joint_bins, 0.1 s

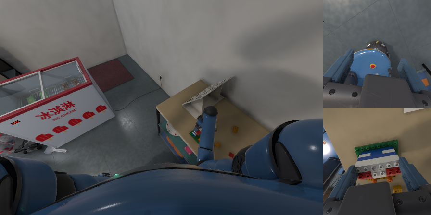R joints 21 -2 109 0 -107 -51, 394 -339 952, -1 0 -100, 49 -87 0, 88. L joints 80 0 47 0 -47 0, 121 452 651, 0 0 -100, 98 -18 0, 94. Torso joints 819. Base. Camera 99 -7 1732, 54 -6 -84, -11 -99 0

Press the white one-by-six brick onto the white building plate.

128 128 128 128 128 128 255 128 128 128 128 128 128 255 128 128 128 128
